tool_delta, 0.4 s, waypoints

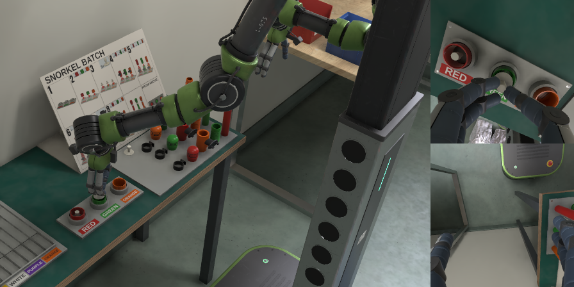R 296 1012 1736, 0 100 0, -60 0 -80, 126, tips 0 -75 146, 12 74 147, -12 74 147. L -190 1157 1239, -2 100 -5, 26 5 96, 3, tips 0 11 145, 12 -11 147, -12 -8 145. Base. Camera 1984, 6 62 79, 99 -10 0

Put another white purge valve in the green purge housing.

R500500500i500500500m500500500 L500501517500500500497t500496499i500506498m500500500 B500500500
